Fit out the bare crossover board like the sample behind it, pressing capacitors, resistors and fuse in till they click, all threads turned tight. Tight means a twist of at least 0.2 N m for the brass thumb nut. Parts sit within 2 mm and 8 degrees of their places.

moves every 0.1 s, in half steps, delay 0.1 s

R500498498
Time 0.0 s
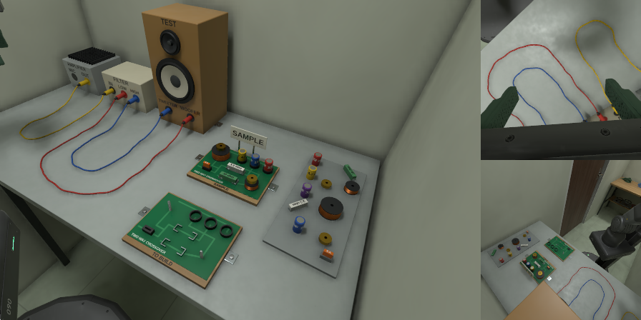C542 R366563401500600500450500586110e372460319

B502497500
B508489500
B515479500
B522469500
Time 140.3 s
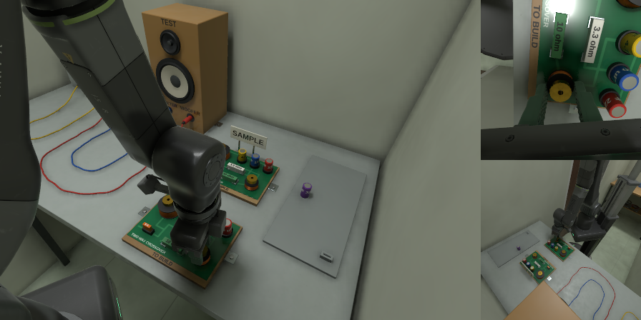C542 R488620315500600500503500600034e467471311

R498500498500380500500
R500500498500380500500
R500500498500380500500
R500498500500380500500
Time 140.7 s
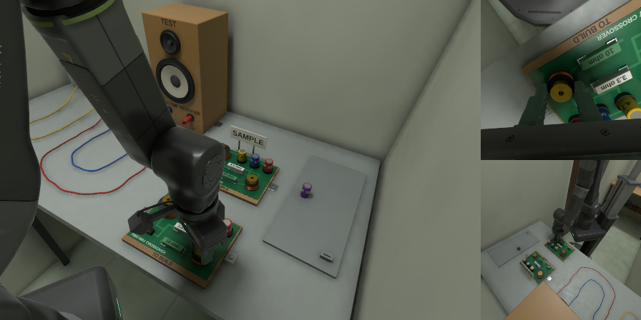C542 R488620315500600500432500573034e467471311

R500498500500380500500
R500500500500380500500
R498500498500380500500
R498500498500380500500
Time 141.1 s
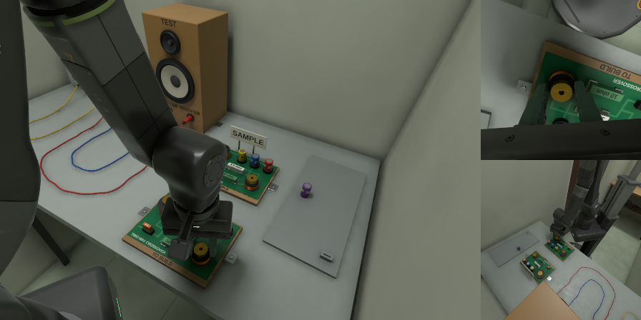C542 R488620315500600500400500493034e467471311

R500498498500380498500
R500500500500380498500
R500500500500382500500
R500500498500382500500
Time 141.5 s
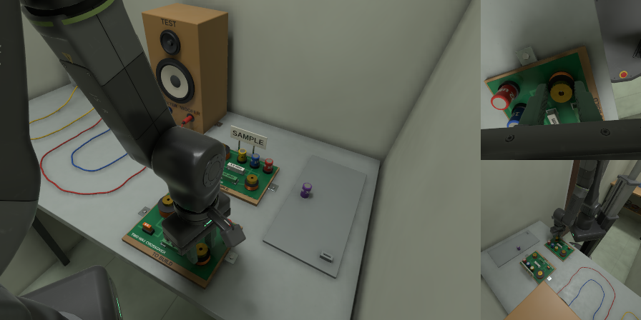C542 R488620315500600500442500418034e467471311

R500498498500380500500
R498498498500380500500
R498500500500388500466
R500500498500430500500
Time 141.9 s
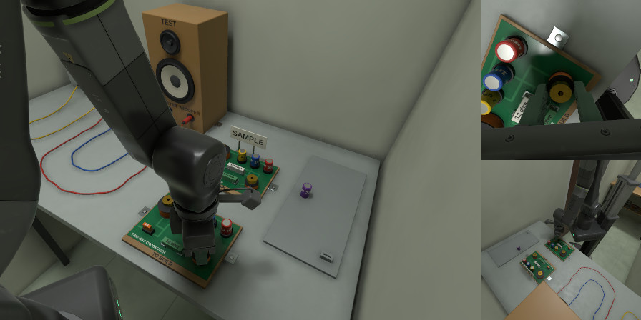C542 R488620315500600500527500404034e467471311

R500500498500474500500
hold
hold
hold
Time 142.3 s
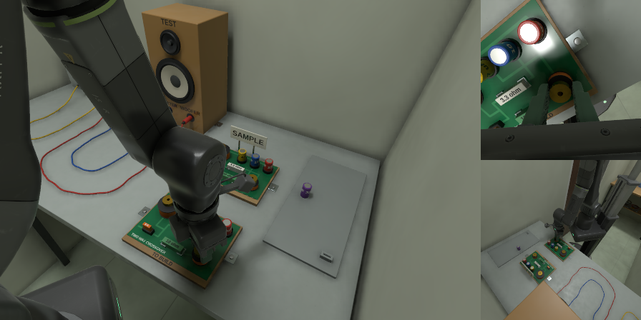C542 R488620315500600500555500417025e467471311

R498498498500508500500
R498498498500550500500
R498498498500594500500
R498498498500616500500
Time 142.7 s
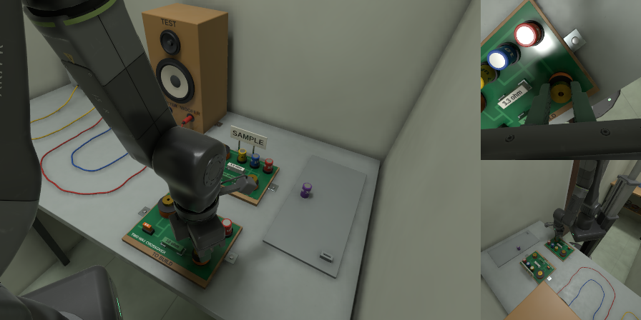C542 R488620315500600500542500409025e467471311

R498498498500618500500
R498498498500620500500
R498498500500620500500
R498498500500620500500
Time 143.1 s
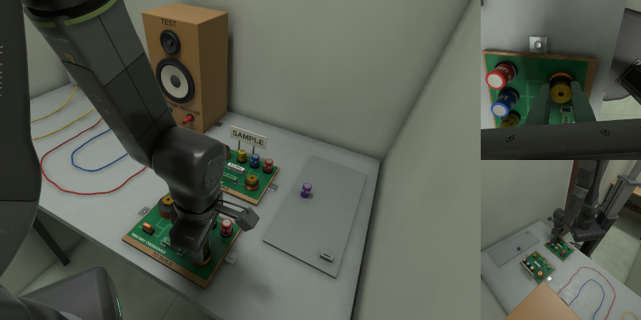C542 R488620315500600500458500409025e467471311

R500498500500620500500
R500498500500620500500
R500498500500620500500
R500498500500620500500
